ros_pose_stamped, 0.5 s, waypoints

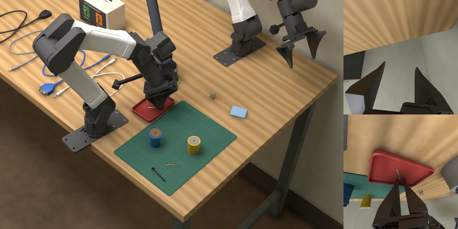R 109 -100 20, 34 36 -87, -73 68 0, 14. L 303 303 122, 70 -7 -71, 31 93 21, 75. Camera 1034 -907 1256, -51 47 -72, 65 76 5
right_pose: {position: {x: 0.1091, y: -0.1002, z: 0.0200}, orientation: {x: -0.387, y: 0.886, z: 0.103, w: 0.235}}
right_gripper: {position: 0.0144}
left_pose: {position: {x: 0.3035, y: 0.3030, z: 0.1221}, orientation: {x: 0.185, y: 0.907, z: 0.039, w: 0.377}}
left_gripper: {position: 0.0750}

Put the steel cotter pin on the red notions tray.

right_pose: {position: {x: 0.1076, y: -0.0972, z: 0.0563}, orientation: {x: -0.388, y: 0.884, z: 0.109, w: 0.237}}
